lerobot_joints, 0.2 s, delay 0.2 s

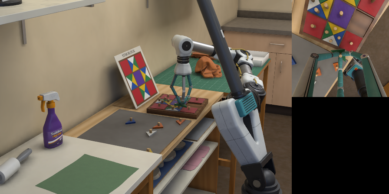R joints 136 64 -86 112 -72 107 44, 519 -248 843, 0 1 -100, -99 -12 0, 7, tips 0 -10 199, 8 5 199, -8 5 198. Torso joints 72. Base. Camera -509 1644 1590, 52 -79 -32, -84 -55 0
{"j1.pos": 136.1, "j2.pos": 63.7, "j3.pos": -86.1, "j4.pos": 112.4, "j5.pos": -72.4, "j6.pos": 106.5, "j7.pos": 44.5, "grip.pos": 4, "thumb_x.pos": 0.0, "thumb_y.pos": -9.6, "thumb_z.pos": 198.7, "index_x.pos": 8.5, "index_y.pos": 5.5, "index_z.pos": 198.6, "middle_x.pos": -8.1, "middle_y.pos": 4.5, "middle_z.pos": 198.5, "t1.pos": 71.6, "forward.pos": 0.0, "left.pos": 0.0, "turn_left.pos": 0.0}

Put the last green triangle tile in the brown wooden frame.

{"j1.pos": 136.0, "j2.pos": 75.2, "j3.pos": -86.7, "j4.pos": 109.5, "j5.pos": -77.1, "j6.pos": 109.8, "j7.pos": 14.3, "grip.pos": 0, "thumb_x.pos": 0.0, "thumb_y.pos": 1.6, "thumb_z.pos": 194.6, "index_x.pos": -7.1, "index_y.pos": -3.6, "index_z.pos": 191.4, "middle_x.pos": 7.2, "middle_y.pos": -3.9, "middle_z.pos": 192.0, "t1.pos": 72.6, "forward.pos": 0.0, "left.pos": 0.0, "turn_left.pos": 0.0}
